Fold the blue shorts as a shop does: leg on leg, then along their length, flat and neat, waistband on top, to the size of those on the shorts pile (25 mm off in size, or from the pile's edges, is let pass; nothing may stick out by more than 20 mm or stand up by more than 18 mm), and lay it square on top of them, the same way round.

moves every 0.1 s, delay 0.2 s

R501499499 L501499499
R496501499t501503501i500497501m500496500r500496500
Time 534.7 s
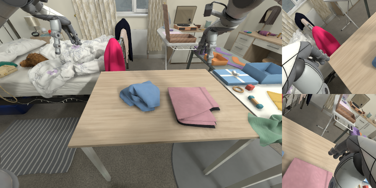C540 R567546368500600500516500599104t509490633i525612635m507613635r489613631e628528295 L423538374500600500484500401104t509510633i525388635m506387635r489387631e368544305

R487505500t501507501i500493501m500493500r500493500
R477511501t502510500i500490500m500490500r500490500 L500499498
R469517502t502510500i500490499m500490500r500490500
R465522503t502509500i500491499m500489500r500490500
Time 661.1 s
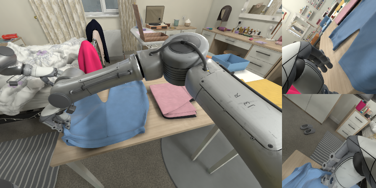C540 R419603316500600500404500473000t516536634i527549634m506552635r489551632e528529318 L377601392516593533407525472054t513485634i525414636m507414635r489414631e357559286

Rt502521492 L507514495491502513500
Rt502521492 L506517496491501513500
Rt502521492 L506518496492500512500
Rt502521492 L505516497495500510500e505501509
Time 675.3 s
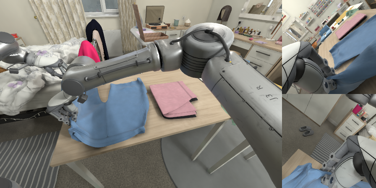C540 R429592319496600499404496473000t516536634i527549634m506552636r489551632e541524320 L394584388525594523408531474000t516463634i526448635m506448636r489448632e358553288

R521491504499500503500t502521493 L529480507500500503500t505463483
R523493504499500503500t502521493 L532482508501500504500t505463482
R524494505499500504500t502521493 L534485508501499506500t505463482
R525494506498500505500t502521492 L534487508501499508500t505463482e512494520
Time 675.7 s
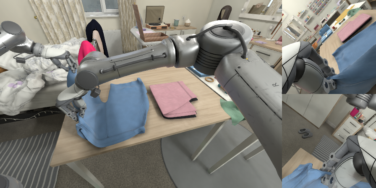C540 R436589320493600498404493473000t516536634i527549634m506552636r489551632e551523322 L404576391522595523407528474000t516463634i526448635m506448636r489448632e360551293

R526495506498500505500t502521492 L535489508501500508500t505463482
R526496505499500505500t502521492 L535489508501500508500t505463482
R526497505499500505500t502521492 L535490508500500508500t505463482
R526497506498500505500t502521493e530513499 L535491509500500508500t505463482
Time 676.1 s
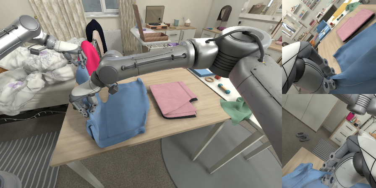C540 R447587323486599496405485473000t516537634i527549634m506552636r489551632e564527323 L419570396511597524405518474000t516463634i526448635m506448636r489448632e365549300

R526497506498500505500t502521493 L536494509501500508500t505463482
R525498505498500505500t502521492 L536495508501499509500t505463482
R524500504498500505500t502521492 L536498508501499508500t505463482
R523500505499500505500t502521492 L536501509501500507500t505463482
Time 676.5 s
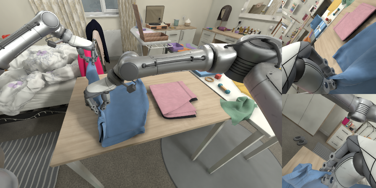C540 R456586326479598494406478474000t516537634i527549634m506552636r489551632e577531322 L431567400501597523404508474000t516463634i526448635m506448636r489448632e373548311

R523503505499500505500t502521492 L535505508500501506500t505463482
R522504504498500505500t502520493 L534508508501500506500t505463482
R520506504498500505500t502520493 L533511508501500506500t505463482
R519507504499499505500t502521492 L532514507501500506500t505463482e525503519
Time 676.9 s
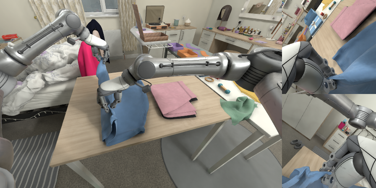C540 R467586329471595492408470475000t516537634i527549634m506552636r489551632e589539321 L447568404489597523404496473000t516462634i526448635m506448636r489448632e383548321

R519509503499499505500t502521492 L531515507501501505500t505463482e525503518
R519509503498500505500t502520492 L531517507501501505500t505463482
R519511503498500505500t502520493 L531519507501500505500t505463483
R519510504498500505500t502520493 L530518507501500506500t505463483
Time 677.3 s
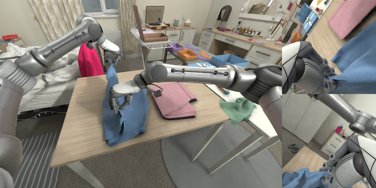C540 R474591331464593490411462475000t516537634i527549634m506552636r489551632e597550318 L460576408481595524404488473000t516462634i526448635m506448636r489448632e392551328

R518511504499500505500t502521493 L529519506501500506500t505463482
R518511504499500505500t502521493 L529520506501500506500t505463482
R518513504499500504500t502521493 L528521506501501505500t505463482
R518514503498500504500t502520492 L527522506500501505500t505463482
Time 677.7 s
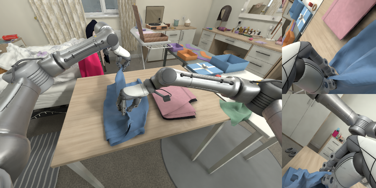C540 R481595333458590488414456476000t516537634i527549634m506552636r489551632e605560314 L470583411474594524405481474000t516462634i526448635m506448636r489448632e403554334

R516515503498500504500t502520492e510523491 L525524506500500505500t505463482
R516515503499500504500t502520492e510523491 L523525505501500505500t505463482e529509508
R515516503499500504500t502520493e508524490 L522526505501501504500t505463482e526508507
R514516502499500504500t502520493e506523489 L520524504501501504500t505463482
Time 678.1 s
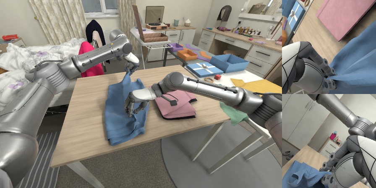C540 R488601335452586486417450477000t516537634i527550634m506552636r489551632e610570310 L481593415467591524407473474000t516462634i526448635m506448636r489448632e415558339

R511514501499500504500t502521493e504520491 L516522502501500503500t505463482
R508510501t502521493e502514494 L511516502500500503500t505463482
R504505500t502520493e500508497 L505508501t505463482
R501501499500500500500t502520492e499502500 Lt505463482
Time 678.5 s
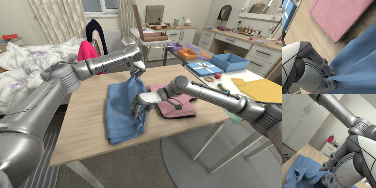C540 R494606336446582485421443478000t516537634i527549634m506552636r489551632e613577305 L491603417461589524409467474000t516462634i526448635m506448636r489448632e424559341

Rt502520492 Lt505463482
Rt502520493 Lt505463482
Rt502520493 L500499499t505463482
Rt502520493 Lt505463482
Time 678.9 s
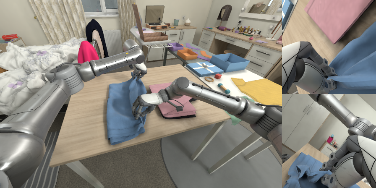C540 R495608337445582485421443478000t516537634i527549634m506552636r489551632e614579304 L492605418460588524410466475000t516462634i526448635m506448636r489448632e426560342

R499499499t502521493 Lt505463482
Rt502521493 L499499499t505463482
Rt502520493 Lt505463482
Rt502520492 Lt505463482
Rt502520492 L500499499t505463482
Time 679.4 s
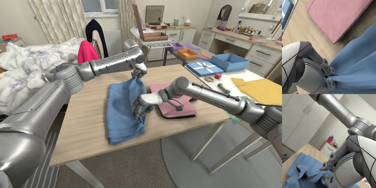C540 R495608337445582485421443478000t516537634i527550634m506552636r489551632e613578305 L492606418460588524410466475000t516462634i526448635m506448636r489448632e426560342

Rt502520493 Lt505463482
R501500499t502520493 L501501500t505463482
R502502499500500501500t502520493 L503503500500500501500t505463482
R503505499t502520493 L505506500499500502500t505463482
R504507499499500501500t502520493 L507509501499500503500t505463482
R505508500499500502500t502520493 L508511501498500504500t505463482
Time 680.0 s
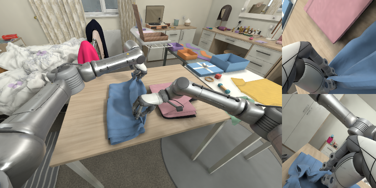C540 R495608337445582485421443478000t516537634i527549634m506552636r489551632e614579304 L492606418459588524410465475000t516462634i526448635m506448636r489448632e427560342

R506509500t502520493 L508511501498499504500t505464482
R506510499500500502500t502520493 L509511501498499504500t505464482
R505509499t502520493 L509511502499500504500t505464483
R505508500499500501500t502520493 L507510501499500503500t505464483
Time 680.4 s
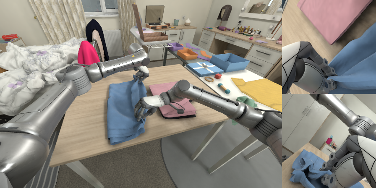C540 R497612337443580484423440479000t516537634i527549634m506552636r489551632e614583302 L495612419454586520412459475000t516462634i526448635m506448636r489448632e434561343

R504506500499500501500t502520493 L505508500499500502500t505464483
R502504499t502520493 L503505500499500502500t505464483
Rt502520493 L502501499500500501500t505464483
Rt502520493 L500499499t505464483
